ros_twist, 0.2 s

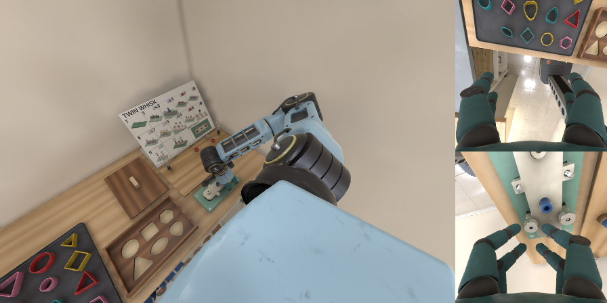R 280 -356 68, -12 -30 -95, 92 -40 1, 31, tips 19 -23 131, 19 24 131, -19 16 131, -19 -16 131. L 328 363 288, 0 0 -100, 0 -100 0, 112, tips 19 66 131, 19 -66 131, -19 -66 131, -19 66 131. Base. Head -56 51. Camera 95 -64 689, 35 -53 -77, -83 -56 0

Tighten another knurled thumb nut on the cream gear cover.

right_twist: {linear: {x: 0.001, y: 0.000, z: 0.034}, angular: {x: 0.00, y: 0.00, z: 0.00}}
right_gripper: {position: 0.028}
right_thumb: {thumb_x: 0.000, thumb_y: 0.007, thumb_z: 0.000}
right_index: {index_x: 0.000, index_y: -0.017, index_z: 0.000}
right_middle: {middle_x: 0.000, middle_y: 0.000, middle_z: 0.000}
right_ring: {ring_x: 0.000, ring_y: 0.000, ring_z: 0.000}
left_twist: {linear: {x: 0.000, y: 0.000, z: 0.000}, angular: {x: 0.00, y: 0.00, z: 0.00}}
left_gripper: {position: 0.112}
left_thumb: {thumb_x: 0.000, thumb_y: 0.000, thumb_z: 0.000}
left_index: {index_x: 0.000, index_y: 0.000, index_z: 0.000}
left_middle: {middle_x: 0.000, middle_y: 0.000, middle_z: 0.000}
left_ring: {ring_x: 0.000, ring_y: 0.000, ring_z: 0.000}
cmd_vel: {linear: {x: 0.000, y: 0.000}, angular: {z: 0.00}}
head: {pan: 0.00, tilt: 0.00}
